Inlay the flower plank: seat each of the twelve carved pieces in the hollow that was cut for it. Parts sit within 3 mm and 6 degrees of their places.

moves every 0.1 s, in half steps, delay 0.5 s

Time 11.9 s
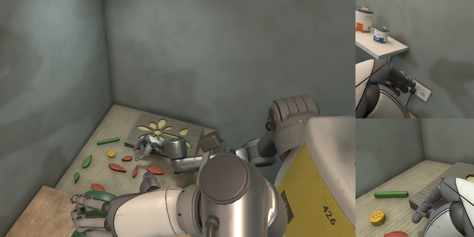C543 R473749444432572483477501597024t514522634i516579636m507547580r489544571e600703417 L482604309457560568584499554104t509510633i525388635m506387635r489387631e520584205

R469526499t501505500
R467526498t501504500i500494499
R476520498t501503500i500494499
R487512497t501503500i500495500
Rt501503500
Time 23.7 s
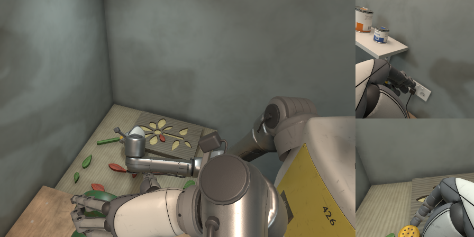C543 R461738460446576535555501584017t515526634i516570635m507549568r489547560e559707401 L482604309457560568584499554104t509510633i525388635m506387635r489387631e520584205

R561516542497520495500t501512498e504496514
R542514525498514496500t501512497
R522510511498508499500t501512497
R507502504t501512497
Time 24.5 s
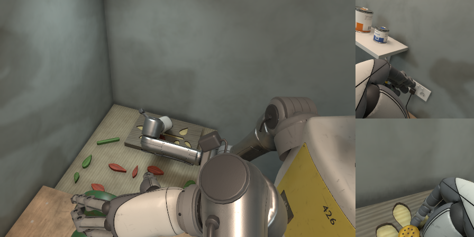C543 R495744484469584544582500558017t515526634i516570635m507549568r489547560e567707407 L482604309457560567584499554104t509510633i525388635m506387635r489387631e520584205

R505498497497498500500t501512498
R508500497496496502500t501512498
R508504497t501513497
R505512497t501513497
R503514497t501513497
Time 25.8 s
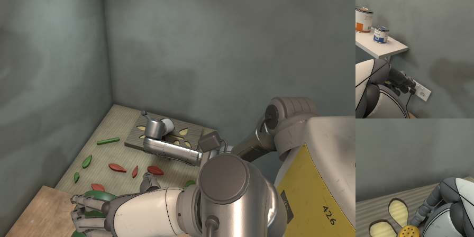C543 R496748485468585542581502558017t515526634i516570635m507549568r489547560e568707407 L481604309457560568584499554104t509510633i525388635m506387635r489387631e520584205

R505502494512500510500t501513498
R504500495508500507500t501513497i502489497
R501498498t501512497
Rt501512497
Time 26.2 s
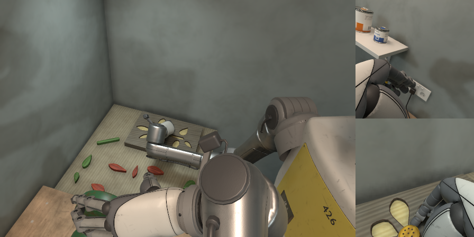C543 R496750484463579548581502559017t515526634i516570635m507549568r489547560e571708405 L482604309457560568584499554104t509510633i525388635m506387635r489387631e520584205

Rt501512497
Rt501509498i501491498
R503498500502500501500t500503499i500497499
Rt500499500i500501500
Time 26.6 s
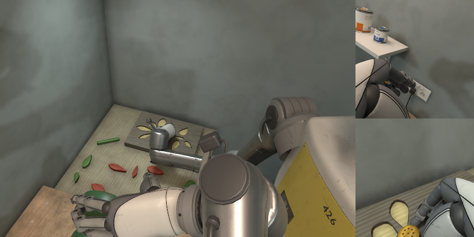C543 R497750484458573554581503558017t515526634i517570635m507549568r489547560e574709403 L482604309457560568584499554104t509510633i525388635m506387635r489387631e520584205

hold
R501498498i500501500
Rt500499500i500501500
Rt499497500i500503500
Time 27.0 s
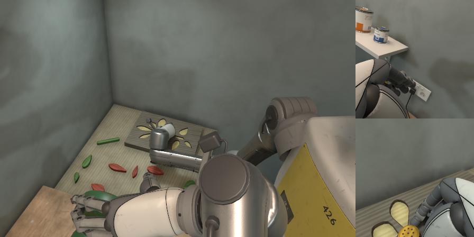C543 R497750484458573554581503559017t515526634i517570636m507549568r489547560e574709403 L482604309457560568584499554104t509510633i525388635m506387635r489387631e520584205

Rt499493500i500508500m500499503r500499503
R501494498t498489500i500511500m500499506r500497506
R501484498t498488500m499500506r500497507
R503470497t499495500m499500507r500498507
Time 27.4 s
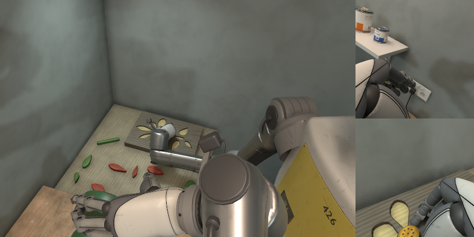C543 R497750484458573555581503559020t514524634i517572636m507549568r489547560e574709403 L482604309457560568584499554104t509510633i525388635m506387635r489387631e520584205

R504456495500498500500t500501500m500500506e509498508
R506448490498494499500t501505500m500499505r500500503
R509452474494482492500
R514462454489472488500r500500501
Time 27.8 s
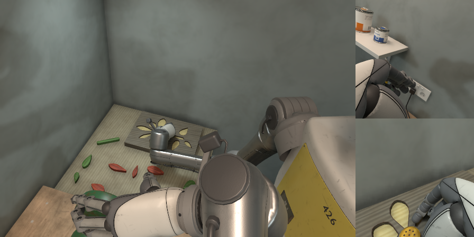C543 R497749484458573555581503558032t513516634i517581636m507548572r489545565e574709403 L482604309457560568584499554104t509510633i525388635m506387635r489387631e520584205

R519476435484460481500
R522488419483450477500e571500500
R523496409481444473500e573496507
R523496409484442470500e565492511
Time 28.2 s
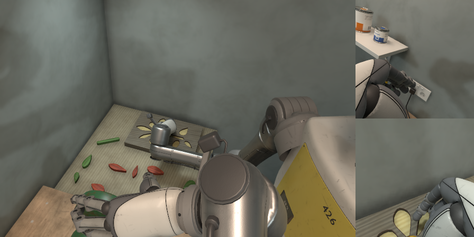C543 R497741482457574552579503561033t513516634i517584636m507547580r489543570e576709404 L482604309457560568584499554104t509510633i525388635m506387635r489387631e520584205

R521496408486440467500e554488514
R520498406490440465500e547486519
R518498405493442465500e536486523
R518498402496442465500e527486526
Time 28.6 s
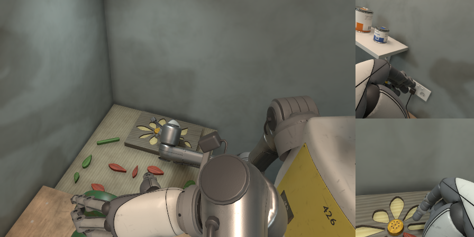C543 R501737467456585530557501582032t513517634i517584636m507547580r489543571e588709403 L482604309457560568584499554104t509510633i525388635m506387635r489387631e520584205

R518498402500440466500e519488527
R520498401503440466500e512488526
R518498399507442467500e500490524
R519500398510442467500e492492522
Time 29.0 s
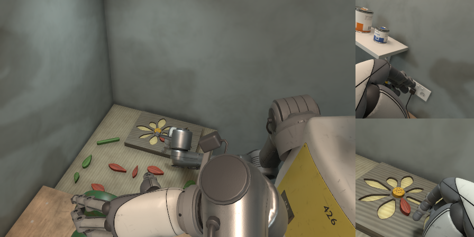C543 R505737447470595507518499598032t513517634i517584636m507547580r489543571e601707406 L482604309457560568584499554104t509510633i525388635m506387635r489387631e520584205

R520506401515442468500e487496521
R520514401518442470500e481498516
R517522388521442473500e470504504
R513528374521444476500e459514486
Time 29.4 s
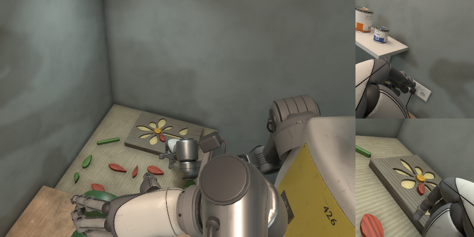C543 R510737426493600501476498597032t513517634i517584636m507547580r489543571e606705411 L482604309457560568584499554104t509510633i525388635m506387635r489387631e520584205

R506532376518454482500e465524454
R502530388515464486500e486530422
R500524421509476492500e500524426
R501516459505488497500e505512454
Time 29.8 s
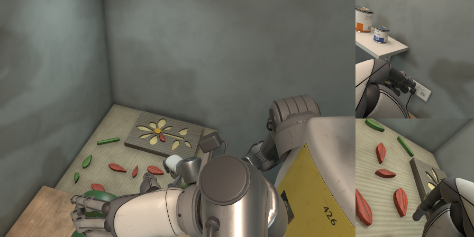C543 R514739406512598514439496579032t513517634i517584636m507547580r489543571e604703415 L482604309457560568584499554104t509510633i525388635m506387635r489387631e520584205

R502510486e504504480
Re501502493
hold
hold
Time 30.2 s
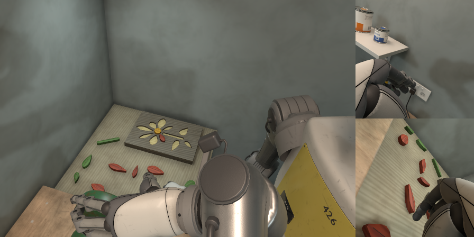C543 R516745383518593532417497556032t513517634i517584636m507547580r489543571e598708406 L481604309457560568584499554104t509510633i525388635m506387635r489387631e520584205

hold
hold
R502512501500498500500t500502500i499496500
R499526502t501504500i500495500
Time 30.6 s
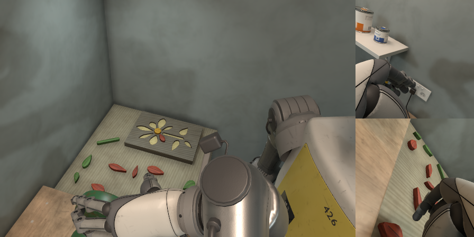C543 R516747380517592534415496553032t513517634i517584636m507547580r489543571e599709400 L482604309457560568584499554104t509510633i525388635m506387635r489387631e520584205

R499536502i500495500
R498536499t501503500i500494500
R500528500t501503500i500494500
R500516500i500494500
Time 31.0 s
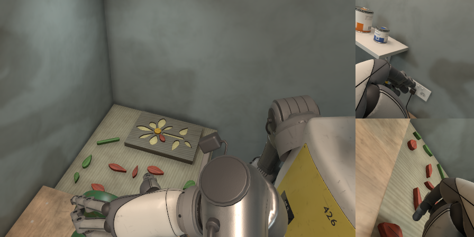C543 R516747380517593534416496553032t513517634i517584636m507547580r489543571e599709400 L482604309457560568584499554104t509510633i525388635m506387635r489387631e520584205

Rt501503501i500494500
R503502500t501503501i500494500
R503500500t501504500i500496499
Rt500504499i500495499
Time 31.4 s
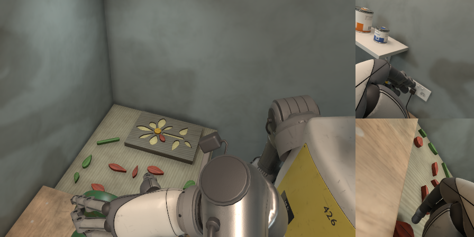C543 R515754380517592534415496553024t514521634i516577636m507547580r489543571e600709400 L482604309457560568584499554104t509510633i525388635m506387635r489387631e520584205

Rt501508498i501491497m500500497r500500498
R502496501t501512497i502488496r500500497
R502484501t501512498m500500496r500500497
R502468501t501513497i501489497m500500497r500500497
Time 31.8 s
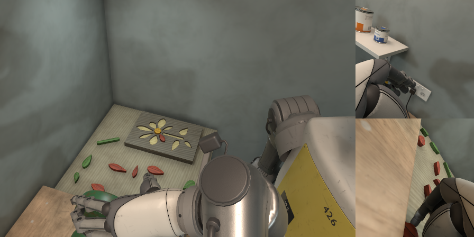C543 R515756380517593534415496553020t514523635i516572636m507547580r489543571e600709400 L482604309457560568584499554104t509510633i525388635m506387635r489387631e520584205

R502448501498498499500t501513498m500500497r500500497
R499432504t501513498m500500497r500500497e495502490
R494424519497494495500t501512498m500500497r500501497e494504489
R487426536494488489500t501512497i502488497m500500497r500501497e494504489
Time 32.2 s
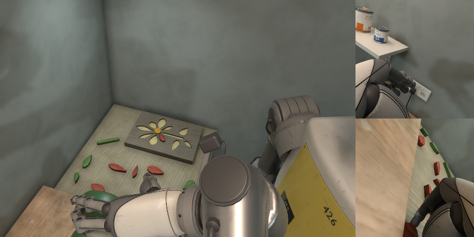C543 R515755380517593534415496553018t514524634i517570635m507547577r489543569e600709400 L482604309457560568584499554104t509510633i525388635m506387635r489387631e520584205

R478440565492480482500t501512497m500500497r500501497e485500511
R472454587489474480500t501512497m500500497
R468468602486470480500t500512498m500501497r500501498
R465476605484468481500t500511498
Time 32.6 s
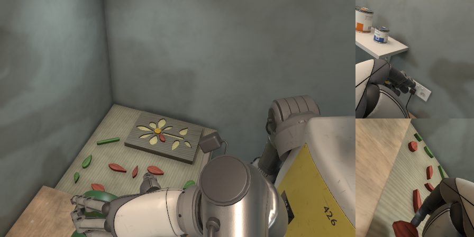C543 R514744381517593533414498552018t514525634i516571635m507547573r489543565e600709399 L482604309457560568584499554104t509510633i525388635m506387635r489387631e520584205

R465482596486468485500t500511498m500501499r500502499e473464596
R464484588487468491500t500512498e477452604
R464488588490468497500t500512497
R467492596492468501500t500512497
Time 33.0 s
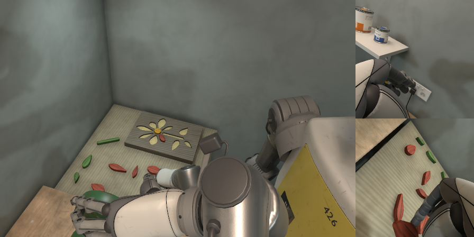C543 R511733392524592530409511540018t514525634i516571635m507547570r489545562e598709402 L482604308457560568584499554104t509510633i525388635m506387635r489387631e520584205

R472496606496468505500t500512497
R476500617499468510500t500512498
R481504626503468515500t500512498
R483508633504468520500t500512498
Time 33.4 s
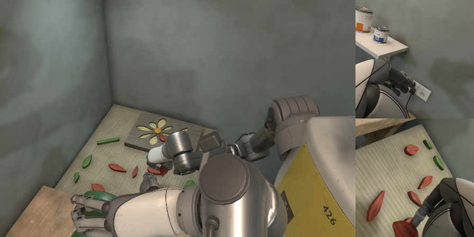C543 R502729415528593526404525513019t514525634i517571635m507548568r489547560e592701422 L482604309457560568584499554104t509510633i525388635m506387635r489387631e520584205

R486518641509468523500t500512498
R490528650513468527500t500512498
R492538654516468530500t500512497
R494544651518470528500t500512497e504452535
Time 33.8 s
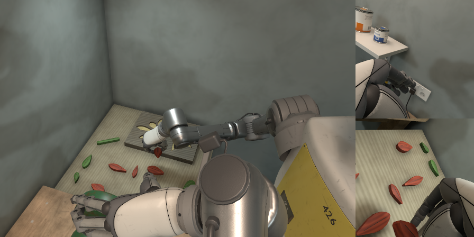C543 R495729438518594529403522490019t514525634i517571635m507548568r489547560e594690439 L482604309457560568584499554104t509510633i525388635m506387635r489387631e520584205

R497546632518474526500t500512497
R501544603516480522500t500512498
R504532566512488513500t500512498
R505520534508496507500t500512498
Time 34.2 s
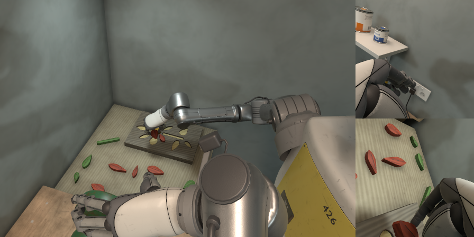C543 R490733468495593537406508468018t514525634i517571635m507548568r489547560e602678450 L482604309457560568584499554104t509510633i525388635m506387635r489387631e520584204

R506510511503498503500t500512497
Rt500512497
Rt500512497
Rt500512498
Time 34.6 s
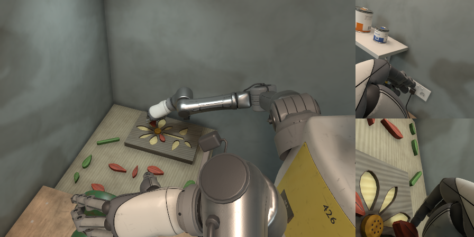C543 R488742493473586544412497452018t514525634i517571635m507548568r489547560e600667458 L482604309457560567584499554104t509510633i525388635m506387635r489387631e520584204

R501500498t500512498
R500506497500496500500t500512498
R497514497500494500500t500512498
R500514500t500512497
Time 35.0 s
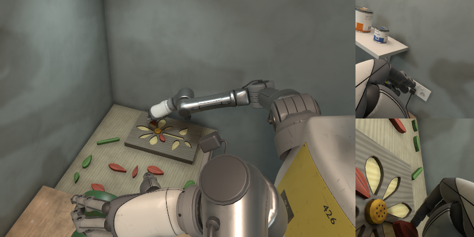C543 R488744496471584545413496451018t514525634i517571635m507548568r489547560e598664460 L482604309457560568584499554104t509510633i525388635m506387635r489387631e520584204

R501512498500498500500t499512497
R504508498t499512497
R503506497496500499500t499512498
R503504497493500496500t499512498
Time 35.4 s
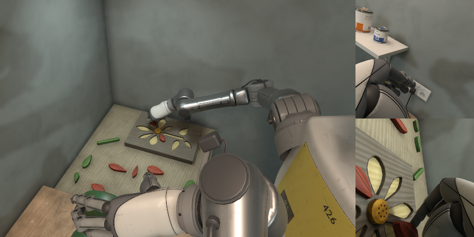C543 R488745496470584544414496449018t514525634i517571635m507548568r489547560e597663460 L482604309457560567584499554104t509510633i525388635m506387635r489387631e520584204

R501502498490500494500t499512498
R503502500488500492500t499512497
R502500501487500491500t499512497
R499498502487500491500t499512497e472494505
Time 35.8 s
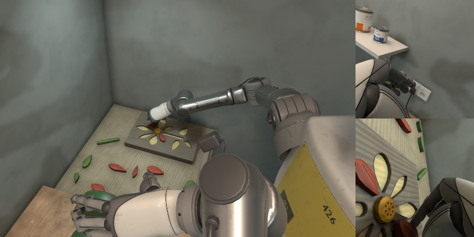C543 R488748496470585544415496448018t514525634i517571635m507548568r489547560e595662461 L482604309457560568584499554104t509510633i525388635m506387635r489387631e520584204

R499498502487500491500t499512498
R500498500491500495500t499512498
Rt499512498
Rt499513498
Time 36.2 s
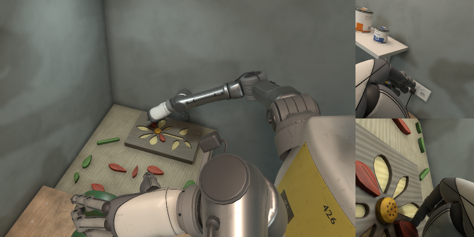C543 R488750496473589537414496448018t514525634i517571635m507548568r489547560e590657464 L482604309457560567584499554104t509510633i525388635m506387635r489387631e520584204

Rt499513498
Rt499513497
R503492500506500502500t499513497
R503486500510500506500t499513497
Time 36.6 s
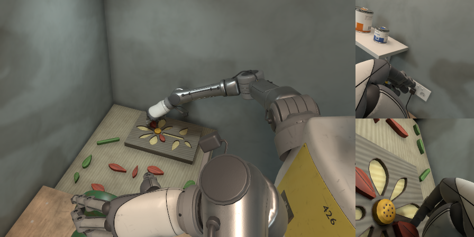C543 R487750496477593530414496449019t514524634i517570635m507548568r489547560e586656465 L482604309457560568584499554104t509510633i525388635m506387635r489387631e520585204

R504478498518500510500t499513497
R505476494519500511500t499512497
R503478490515498510500t499512497
R503486490511500509500t499512497e529528485
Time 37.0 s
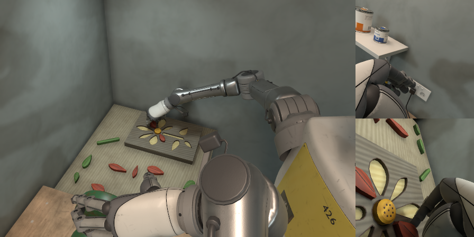C543 R487750496477593531414496449019t514524634i517570635m507548568r489547560e586656464 L482604309457560568584499554104t509510633i525388635m506387635r489387631e520585204

R501490496t499512498e515520489
Rt499512498e504510495
Rt499512498
Rt499512497
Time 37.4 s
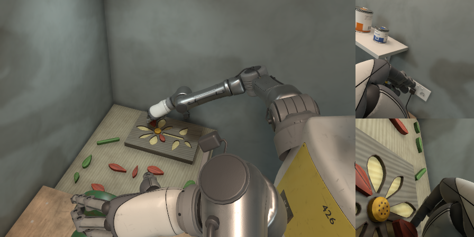C543 R488746496472587541415497448018t514525634i517570635m507548568r489547560e590652466 L482604309457560568584499554104t509510633i525388635m506387635r489387631e520585204

R501496498500498500500t499512497
R500498497501492498500t499512497
R500498500504488495500t499512498
R502504501t499512498
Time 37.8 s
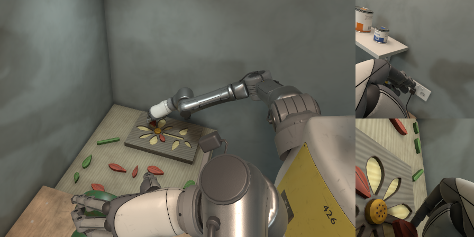C543 R487744496470585544415496448018t514525634i517570635m507548568r489547560e594656464 L482604309457560568584499554104t509510633i525388635m506387635r489387631e520585204

R503510500t499512498
R503512497t499512497
R502510494t499512497
R499512489498498499500t499512497
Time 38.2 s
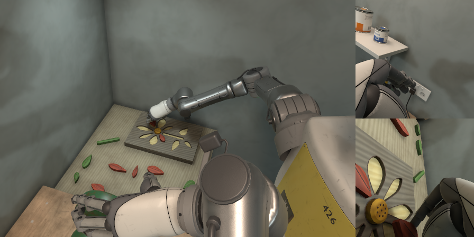C543 R487744496468584543416497445018t514525634i517570635m507548568r489547560e592653466 L482604309457560568584499554104t509510633i525388635m506387635r489387631e520585204

R501508493497498497500t498512498e437448515
R500504500494500498500t498513498i501490498e420432516
R503500503491502495500t499514497e426444510
R503500500488502492500t499513497
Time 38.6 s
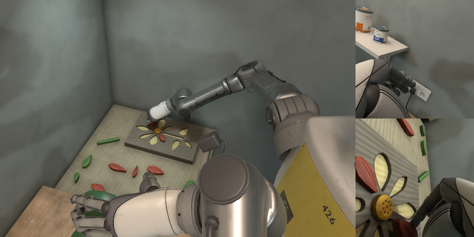C543 R487747496469585543418499443018t514525634i517570635m507548568r489547560e587649468 L481604309457560568584499554104t509510633i525388635m506387635r489387631e520585204

R503498500485500490500t499514497
R502500501484500491500t499513497
R502500501485500493500t499513497
Rt498513497
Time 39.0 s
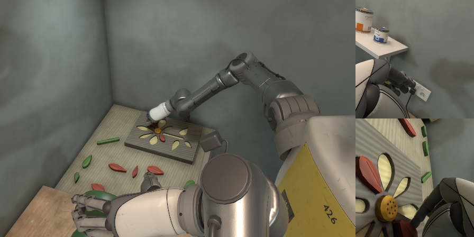C543 R487749496470586541418498443019t514523634i516569635m507548568r489547560e578641469 L482604309457560567584499554104t509510633i525388635m506387635r489387631e520584204

R503502497497500497500t498512498i502489497
Rt498512498
Rt498512498
R503500497t498513497
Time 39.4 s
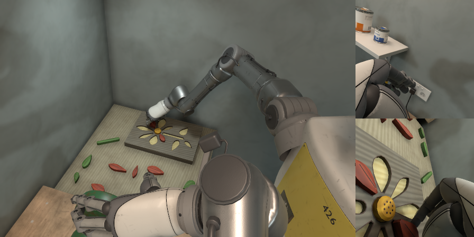C543 R487749497475591532418497444018t514524634i516570636m507548568r489547560e567635470 L482604309457560567584499554104t509510633i525388635m506387635r489387631e520584204

R503496497506500502500t498513497
R504490495512500508500t498513497
R504480495518500510500t498512498
R507474495519500511500t498512498e549504508
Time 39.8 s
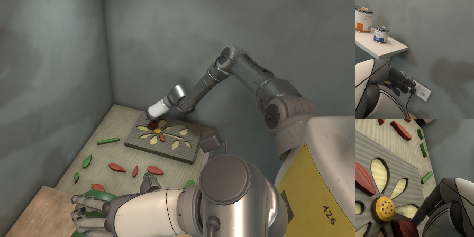C543 R487749497477593530418497444018t514524634i517570635m507548568r489547560e564634469 L482604309457560568584499554104t509510633i525388635m506387635r489387631e520584204

R507476492516500509500t498512497e530494505
R504482493510500506500t498513497e509490502
R500490494506500502500t498513497e500492500
Rt498512497
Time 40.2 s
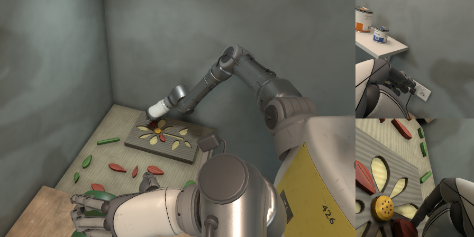C543 R487749497475591533418497443018t514525634i517570636m507548568r489547560e567634470 L481604309458560568584499554104t509510633i525388635m506387635r489387631e520585204

Rt498512497
Rt498512497
R504496498t498512498
Rt498512498
